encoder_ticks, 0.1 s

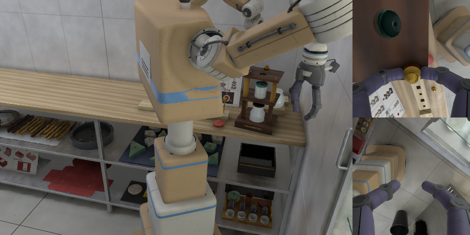R joints 148 54 -123 137 -78 33 -105, 265 -332 420, 0 0 -100, 3 -100 0, 33, tips 0 -25 146, 0 24 147. L joints 114 29 -130 94 -60 18 -161, 427 285 285, 1 0 -100, -70 -72 0, 21, tips 0 20 130, 0 -18 130. Torso joints 647. Base. Camera -281 -981 838, 23 84 -49, 96 -26 0
3735,2666,651,3612,1158,2427,856,33,0,-25,146,0,24,147,3348,2379,565,3121,1363,2258,211,21,0,20,130,0,-18,130,647,0,0,2048

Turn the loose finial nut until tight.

3735,2666,651,3612,1158,2427,856,33,0,-26,146,0,24,147,3324,2392,611,3114,1321,2240,463,27,0,24,130,0,-22,130,647,0,0,2048
